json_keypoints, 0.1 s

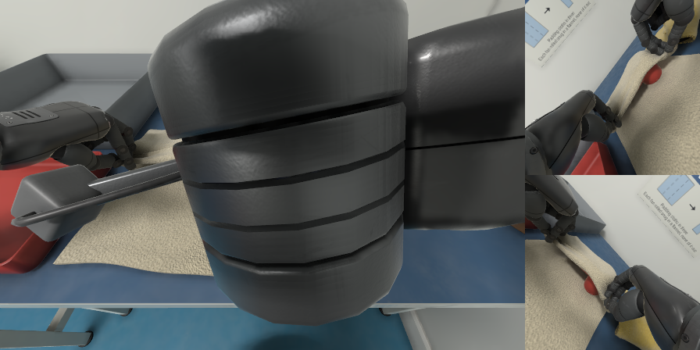R 536 35 836, 34 0 -94, 91 26 33, 0, tips 18 40 123, 24 53 124, 6 47 125, -10 43 56, -22 42 51. L 547 224 821, 35 0 -94, -86 40 -32, 0, tips 13 -52 119, 23 -44 124, 5 -58 124, -10 -43 56, -22 -42 51. Base. Head 0 20. Camera 332 1 1032, 66 0 -75, 0 -100 0
{"right": {"points": [495.2, 35.5, 948.5, 526.8, 32.8, 832.3, 544.9, 38.0, 838.8], "thumb": [18.3, 39.6, 122.7], "index": [24.0, 53.3, 123.8], "middle": [6.3, 46.7, 125.1], "ring": [-10.4, 43.0, 55.8], "little": [-21.8, 41.7, 51.0]}, "left": {"points": [505.2, 223.7, 933.5, 538.1, 228.0, 817.7, 555.3, 220.0, 824.0], "thumb": [13.5, -52.4, 119.2], "index": [22.9, -44.4, 123.7], "middle": [4.7, -57.6, 124.1], "ring": [-9.9, -43.2, 55.8], "little": [-22.0, -41.7, 50.7]}, "base": [0.0, 0.0, 0.000], "head": [0.001, 0.348]}

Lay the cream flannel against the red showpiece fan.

{"right": {"points": [495.5, 35.9, 945.5, 527.0, 33.0, 829.3, 545.2, 38.3, 835.8], "thumb": [19.2, 67.9, 108.4], "index": [20.1, 41.2, 118.2], "middle": [3.3, 30.7, 114.8], "ring": [-10.6, 42.7, 55.8], "little": [-21.1, 40.8, 51.8]}, "left": {"points": [504.9, 223.9, 931.6, 537.6, 228.3, 815.8, 554.8, 220.2, 822.0], "thumb": [18.9, -71.1, 108.5], "index": [17.2, -31.0, 116.3], "middle": [5.1, -45.4, 117.6], "ring": [-10.0, -43.4, 55.6], "little": [-21.6, -41.7, 50.6]}}
